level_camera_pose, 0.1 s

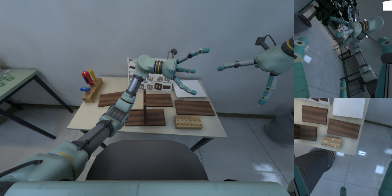R 413 269 338, -6 95 30, 93 16 -33, 142, tips 0 -108 127, 94 55 129, -95 55 129. L 214 243 353, 96 -3 -29, -3 -100 1, 142, tips 0 90 142, 78 -45 142, -78 -45 142. Base. Head 0 49. Camera 688, 0 75 66, 100 0 0
R603567334494595530593516467142t500500500i500500500m500500500 L553561338596497471497400501142t500500500i500500500m500500500 B500500500 E500500

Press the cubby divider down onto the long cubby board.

Rt500499499i501501499m499500499 L549557340595505470506400501142t500488505i490505505m508505505
